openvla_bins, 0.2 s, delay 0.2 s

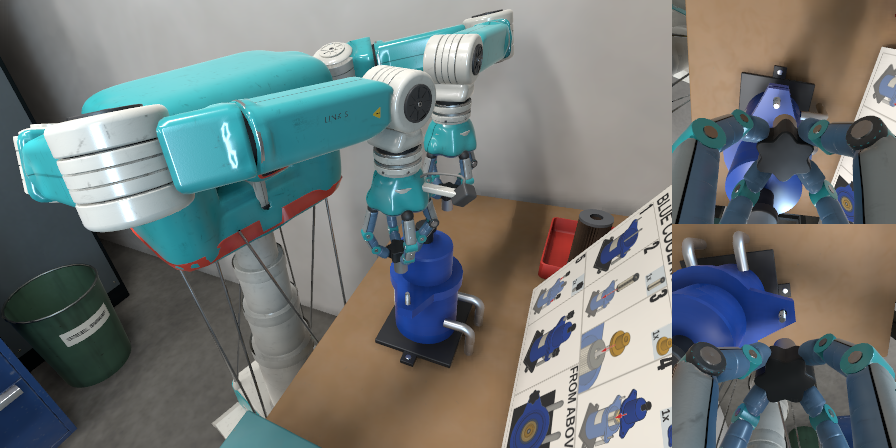R 93 33 572, 11 83 55, -98 19 -8, 30, tips 0 -21 123, 22 0 123, 0 23 123, -22 0 123. L 194 -61 692, 12 83 55, 90 -33 30, 30, tips 0 22 122, 22 0 122, 0 -21 122, -22 0 122. Base. Camera 596, -12 -83 -54

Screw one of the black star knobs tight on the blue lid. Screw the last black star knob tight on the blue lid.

129 131 130 128 128 128 32 128 128 128 128 128 128 128 128 128 128 128 128 128 132 131 128 128 128 32 128 128 128 128 128 128 128 128 128 128 128 128 128 128 128
